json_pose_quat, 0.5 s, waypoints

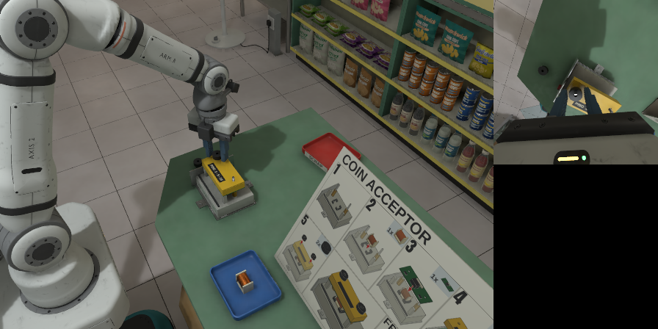R 487 85 104, 0 0 -100, 56 -83 0, 32. Base. Camera 195 -640 807, 33 64 -69, 87 -49 -4
{"arm": {"position": [0.487, 0.085, 0.104], "rotation": [0.001, 0.956, 0.293, 0.001], "gripper": 0.032}, "base": [0.000, 0.000, 0.000]}

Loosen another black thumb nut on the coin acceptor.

{"arm": {"position": [0.488, 0.086, 0.104], "rotation": [0.001, 0.968, -0.252, 0.002]}}
